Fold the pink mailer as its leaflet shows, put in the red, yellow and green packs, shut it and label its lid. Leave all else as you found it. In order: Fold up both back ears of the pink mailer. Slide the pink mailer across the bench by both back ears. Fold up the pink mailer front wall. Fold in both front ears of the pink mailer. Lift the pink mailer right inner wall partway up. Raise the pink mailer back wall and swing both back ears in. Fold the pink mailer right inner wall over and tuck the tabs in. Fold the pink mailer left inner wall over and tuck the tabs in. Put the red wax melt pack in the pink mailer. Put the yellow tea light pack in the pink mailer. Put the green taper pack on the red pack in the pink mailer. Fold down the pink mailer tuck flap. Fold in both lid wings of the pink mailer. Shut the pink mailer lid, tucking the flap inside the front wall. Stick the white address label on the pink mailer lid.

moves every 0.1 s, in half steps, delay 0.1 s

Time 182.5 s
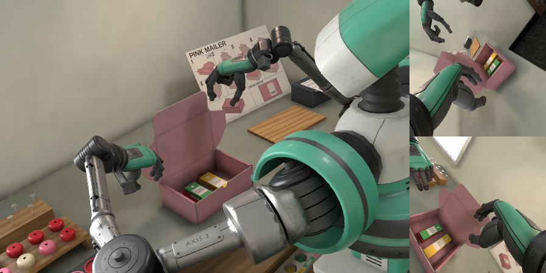C530 R500631523471595511410469530040t515519624i524574625m506574625r490540566l479539559e595652526 L448664479490591540421517441036t515479624i524428625m506427625r490460566l479461559e459631369

R451474512505534509500
R451484514505536507500
R450492517505538507500
R452500518505538505500
R458502518505534505500
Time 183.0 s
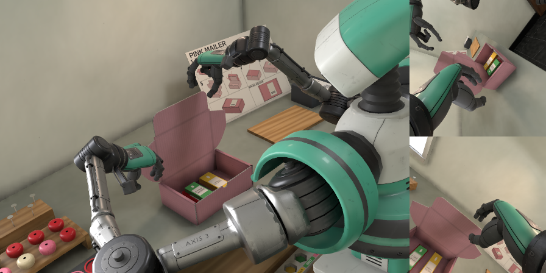C530 R486625527469592524427461555040t515519624i524574625m506574625r490540566l479539559e580647523 L448664479490591540421517441036t515479624i524428625m506427625r490460566l479461559e459631369

R473502510502522504500
R490500503
hold
hold
hold
